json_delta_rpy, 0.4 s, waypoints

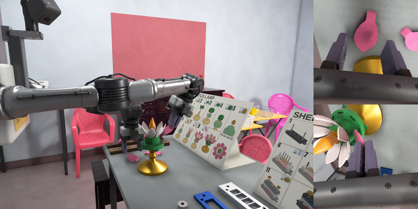R 655 -235 963, -40 13 -91, 92 5 -40, 4. L 516 -110 828, 0 0 -100, 100 5 0, 58. Base. Camera 302 -934 1178, 37 91 -17, 93 -38 0

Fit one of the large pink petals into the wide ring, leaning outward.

{"right": {"position": {"x": 1.2, "y": -1.6, "z": -8.7}, "rotation": {"roll": 0.4, "pitch": -0.5, "yaw": 0.0}, "grip": 0.00}, "left": {"position": {"x": 3.1, "y": 0.5, "z": -21.1}}, "base": {"forward": 0.0, "left": -0.2, "turn_left": 0.0}}
